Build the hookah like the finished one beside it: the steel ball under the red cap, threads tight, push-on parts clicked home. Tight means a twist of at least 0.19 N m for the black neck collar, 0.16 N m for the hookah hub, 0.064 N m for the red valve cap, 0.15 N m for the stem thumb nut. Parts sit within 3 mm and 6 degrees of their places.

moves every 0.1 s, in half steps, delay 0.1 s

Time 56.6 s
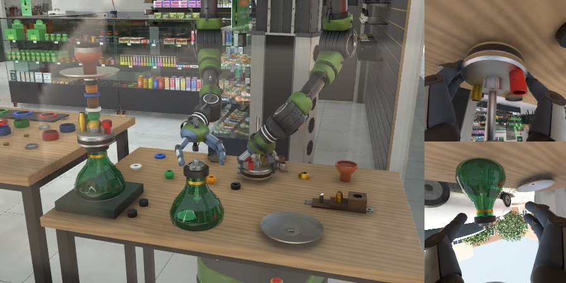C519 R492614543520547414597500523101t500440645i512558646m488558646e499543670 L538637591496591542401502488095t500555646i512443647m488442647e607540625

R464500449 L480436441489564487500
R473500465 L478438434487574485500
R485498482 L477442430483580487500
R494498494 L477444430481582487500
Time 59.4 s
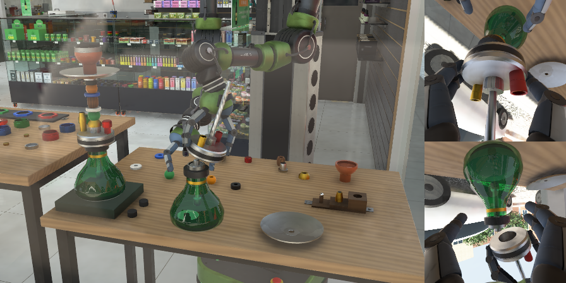C519 R487615537520547414597500523101t500440645i512558646m488558646e499543662 L498595521481591462595526516095t500555645i512443647m488442647e563537588

L476490497490550470500
L476490497488548470500
L478490499487544475500
L483490499487538479500
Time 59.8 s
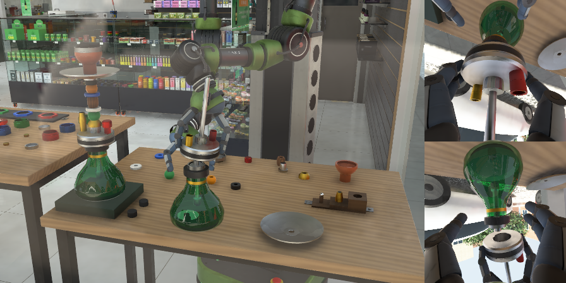C519 R487615537520547414597500523101t500440645i512558646m488558646e499543662 L494594520487591461598507484095t500555645i512443647m488442647e559535588

L487492500489528485500
L492494501492520490500
hold
L501494502497506499500
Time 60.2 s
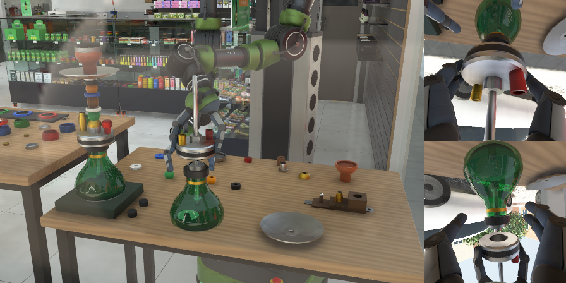C519 R487615537520547414597500523101t500440645i512558646m488558646e499543662 L492594520488590459596501473095t500555645i512443647m488442647e558535589

hold
hold
L501494502
hold
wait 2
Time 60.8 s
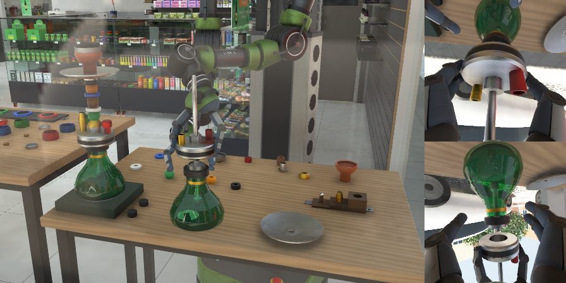C519 R487615537520547414597500523101t500440645i512558646m488558646e499543662 L492594520487590459596501472095t500555645i512443647m488442647e558535589

hold
R503498501 L503494503
hold
hold
R503498501
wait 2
R506504492 L501502502
R508512478 L503510501498500501500
R512524454 L503520501498498501500
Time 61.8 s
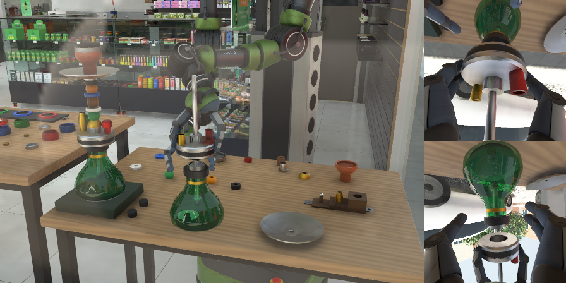C519 R488616536520547414597500523101t500440645i512558646m488558646e499543660 L492594520487590458596501472095t500555645i512443647m488442647e558535589

R516534435 L503528503
R519536430 L501532502
R517532437 L501530504
R513522456 L501522504
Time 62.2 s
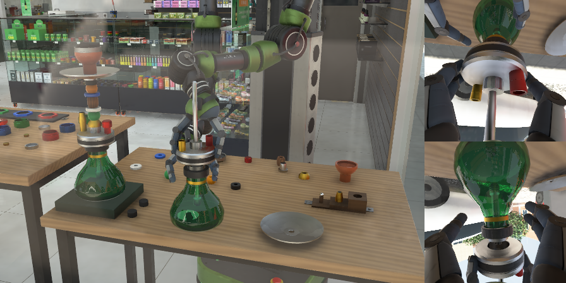C519 R490622524520547414597500523101t500440645i512558646m488558646e498539642 L492600520488590458596501473095t500555645i512443647m488442647e557535589

R508512474 L501514504
R505504490
hold
hold
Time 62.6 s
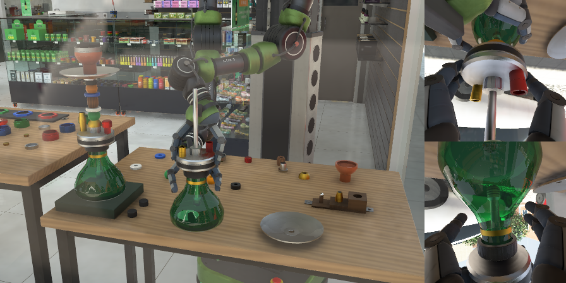C519 R492623521520547414597500523101t500440645i512558646m488558646e499537635 L492602520487590458596501473095t500555645i512443647m488442647e557535588

hold
hold
hold
Rt500506500i500494500m500494500 L503498501500524500500
L504498501500548500500
